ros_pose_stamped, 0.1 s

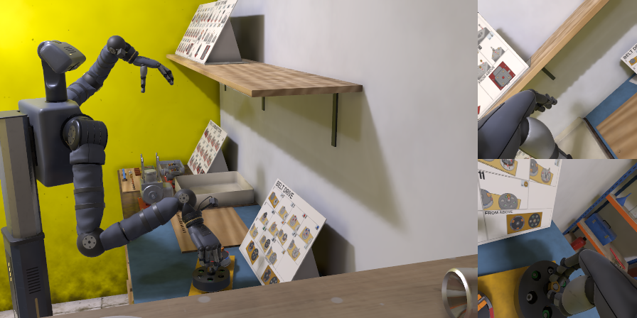R 310 -554 878, 0 0 -100, 10 -100 0, 12, tips 15 34 124, 23 60 125, 6 62 125, -10 41 57, -21 41 52. L 470 71 1373, 25 -6 -97, -85 46 -24, 96, tips 15 12 123, 21 -106 124, 4 -106 125, -13 -107 122, -28 -104 102. Camera -461 -1789 1609, 56 79 -26, 81 -58 -1
right_pose: {position: {x: 0.3099, y: -0.5536, z: 0.8782}, orientation: {x: -0.999, y: -0.048, z: 0.000, w: 0.001}}
right_gripper: {position: 0.0123}
right_thumb: {thumb_x: 0.0147, thumb_y: 0.0337, thumb_z: 0.1239}
right_index: {index_x: 0.0230, index_y: 0.0600, index_z: 0.1247}
right_middle: {middle_x: 0.0056, middle_y: 0.0620, middle_z: 0.1246}
right_ring: {ring_x: -0.0101, ring_y: 0.0413, ring_z: 0.0567}
right_little: {little_x: -0.0215, little_y: 0.0408, little_z: 0.0516}
left_pose: {position: {x: 0.4701, y: 0.0707, z: 1.3728}, orientation: {x: -0.512, y: 0.850, z: -0.088, w: 0.092}}
left_gripper: {position: 0.0960}
left_thumb: {thumb_x: 0.0151, thumb_y: 0.0120, thumb_z: 0.1231}
left_index: {index_x: 0.0211, index_y: -0.1057, index_z: 0.1242}
left_middle: {middle_x: 0.0040, middle_y: -0.1063, middle_z: 0.1253}
left_ring: {ring_x: -0.0125, ring_y: -0.1068, ring_z: 0.1216}
left_little: {little_x: -0.0282, little_y: -0.1044, little_z: 0.1022}

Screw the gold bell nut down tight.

right_pose: {position: {x: 0.3104, y: -0.5541, z: 0.8790}, orientation: {x: -0.997, y: -0.077, z: 0.000, w: 0.000}}
right_gripper: {position: 0.0117}
right_thumb: {thumb_x: 0.0147, thumb_y: 0.0331, thumb_z: 0.1233}
right_index: {index_x: 0.0231, index_y: 0.0604, index_z: 0.1241}
right_middle: {middle_x: 0.0056, middle_y: 0.0625, middle_z: 0.1241}
right_ring: {ring_x: -0.0090, ring_y: 0.0402, ring_z: 0.0567}
right_little: {little_x: -0.0215, little_y: 0.0408, little_z: 0.0526}
left_pose: {position: {x: 0.4696, y: 0.0709, z: 1.3729}, orientation: {x: -0.512, y: 0.850, z: -0.088, w: 0.092}}
